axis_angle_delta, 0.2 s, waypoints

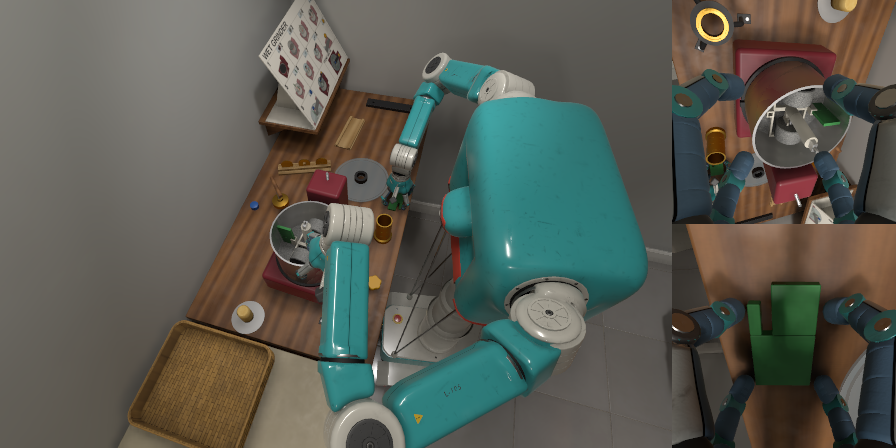R 242 -292 843, 0 -1 -100, 54 -84 1, 74, tips 0 -44 124, 44 0 123, 0 43 123, -43 0 123. L 412 150 1200, 29 -10 -95, 74 65 16, 73, tips 0 43 123, 43 0 123, 0 -43 123, -43 0 123. Base. Camera 305 456 1885, 11 -51 -85, -99 -13 -5

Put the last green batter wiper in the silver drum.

right position: 0.0 0.0 0.0; rotation: 0.00 0.08 -1.00 0.5; gripper: 5.1; thumb: 0.0 1.2 0.0; index: -1.2 0.0 0.0; middle: 0.0 -1.2 0.0; ring: 1.2 0.0 0.0
left position: -0.3 -0.9 1.1; rotation: -0.49 0.18 -0.85 6.2; gripper: 7.3; thumb: 0.0 0.1 0.0; index: 0.0 0.0 0.0; middle: 0.0 0.0 0.0; ring: -0.1 0.0 0.0
base: 0.0 0.0 0.0
